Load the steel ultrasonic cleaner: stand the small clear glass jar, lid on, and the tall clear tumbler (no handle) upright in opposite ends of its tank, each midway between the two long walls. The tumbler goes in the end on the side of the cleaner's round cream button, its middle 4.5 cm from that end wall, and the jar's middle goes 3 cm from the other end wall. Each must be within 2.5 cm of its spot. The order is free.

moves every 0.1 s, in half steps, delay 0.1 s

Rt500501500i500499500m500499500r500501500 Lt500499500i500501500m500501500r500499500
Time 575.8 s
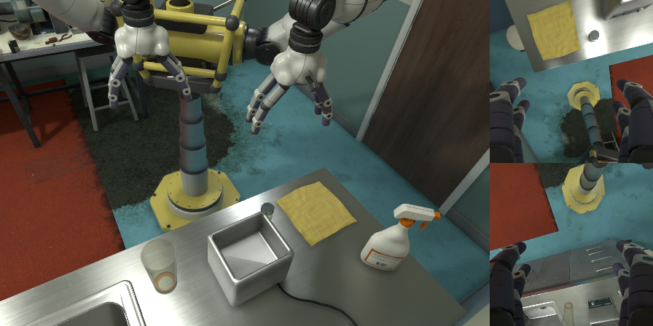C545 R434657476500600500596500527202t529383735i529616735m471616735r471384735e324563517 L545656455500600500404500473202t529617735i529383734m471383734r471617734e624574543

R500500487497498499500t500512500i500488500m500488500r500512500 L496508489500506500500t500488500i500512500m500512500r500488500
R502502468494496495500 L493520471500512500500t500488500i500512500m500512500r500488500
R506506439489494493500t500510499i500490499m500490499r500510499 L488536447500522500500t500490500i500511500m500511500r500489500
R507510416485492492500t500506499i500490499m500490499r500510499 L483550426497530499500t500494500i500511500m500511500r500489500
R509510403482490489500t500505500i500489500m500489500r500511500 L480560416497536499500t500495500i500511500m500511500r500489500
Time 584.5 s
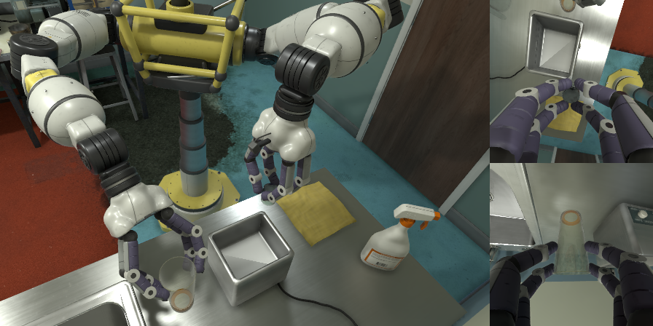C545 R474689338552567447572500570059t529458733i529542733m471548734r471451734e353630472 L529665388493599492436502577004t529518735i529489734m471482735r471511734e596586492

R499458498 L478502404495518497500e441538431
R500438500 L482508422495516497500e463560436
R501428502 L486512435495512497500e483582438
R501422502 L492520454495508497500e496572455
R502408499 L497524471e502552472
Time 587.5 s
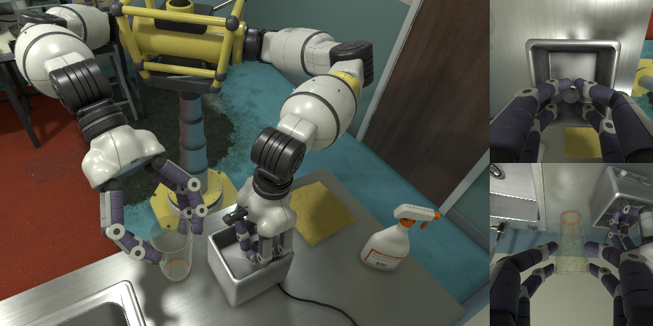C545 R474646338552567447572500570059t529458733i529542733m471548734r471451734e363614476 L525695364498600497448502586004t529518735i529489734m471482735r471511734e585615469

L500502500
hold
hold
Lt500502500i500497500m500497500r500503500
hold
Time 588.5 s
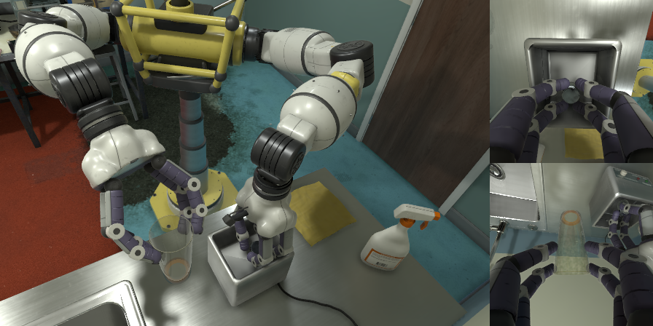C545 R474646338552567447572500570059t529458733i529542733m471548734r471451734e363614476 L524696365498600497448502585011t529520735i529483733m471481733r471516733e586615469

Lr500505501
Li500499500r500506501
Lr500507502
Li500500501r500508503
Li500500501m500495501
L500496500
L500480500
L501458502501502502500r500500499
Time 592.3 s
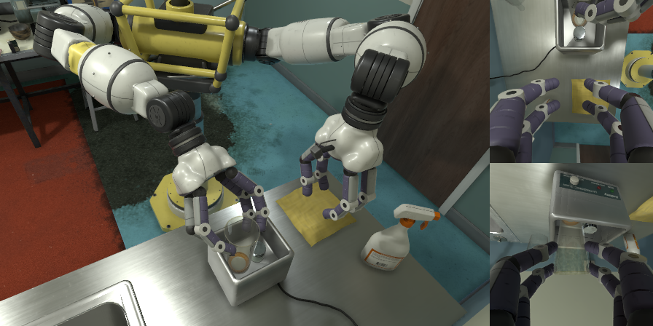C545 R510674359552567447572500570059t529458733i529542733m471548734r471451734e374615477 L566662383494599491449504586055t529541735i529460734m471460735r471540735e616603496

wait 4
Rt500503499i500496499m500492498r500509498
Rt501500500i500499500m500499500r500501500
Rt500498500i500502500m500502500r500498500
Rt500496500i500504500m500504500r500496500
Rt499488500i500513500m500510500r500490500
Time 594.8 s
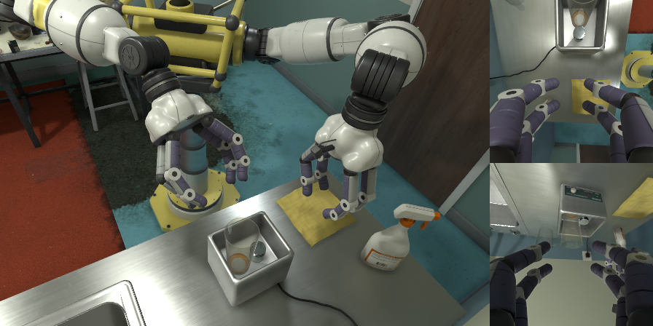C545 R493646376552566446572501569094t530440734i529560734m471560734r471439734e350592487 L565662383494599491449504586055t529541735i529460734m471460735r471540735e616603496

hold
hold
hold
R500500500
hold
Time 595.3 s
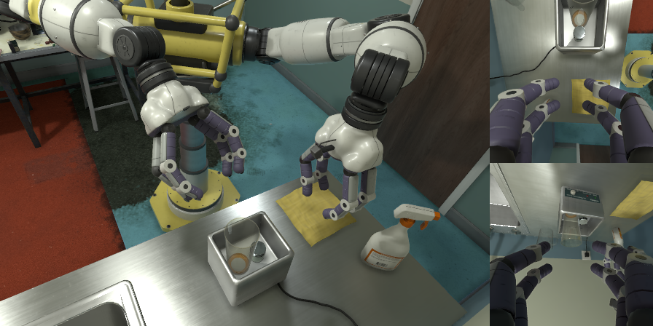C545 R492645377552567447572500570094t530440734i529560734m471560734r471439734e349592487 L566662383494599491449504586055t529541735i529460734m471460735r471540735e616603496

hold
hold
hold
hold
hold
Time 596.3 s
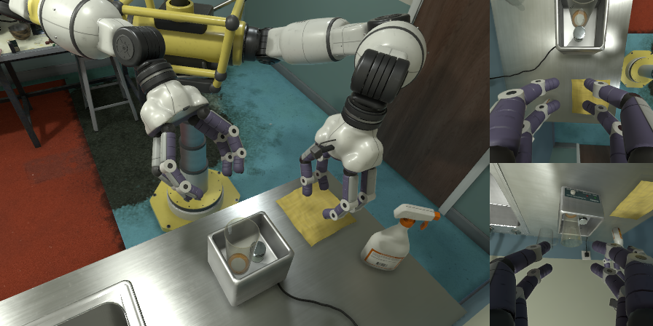C545 R492645377552567447572500570094t530440734i529560734m471560734r471439734e349592487 L565662383494599491449504586055t529541735i529460734m471460735r471540735e616603496

done
